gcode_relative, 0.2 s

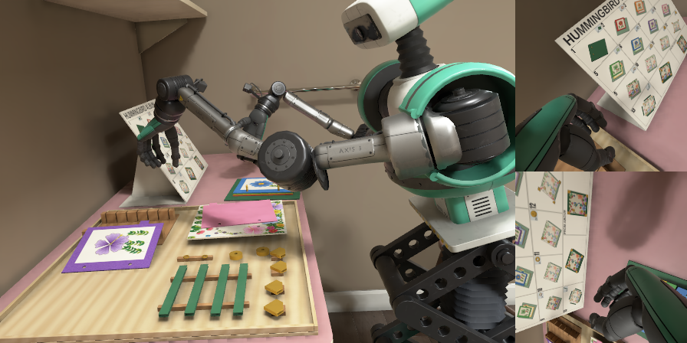R 542 -402 143, 61 77 -19, 18 -37 -91, 17, tips 15 31 124, 21 62 125, 4 63 125, -12 63 122, -28 65 109. L 671 -147 145, -9 -19 -98, -87 50 -2, 31, tips 15 -24 125, 21 -70 125, 3 -70 125, -13 -71 121, -28 -72 109. Base. Camera 370 897 385, 7 -96 -26, -100 -6 -7

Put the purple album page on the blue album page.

T1 G91 G1 X0.0 Y0.0 Z0.0 A0.0 B0.0 C0.0 S17.0
M100 (base) 8.6 -5.4 0.9
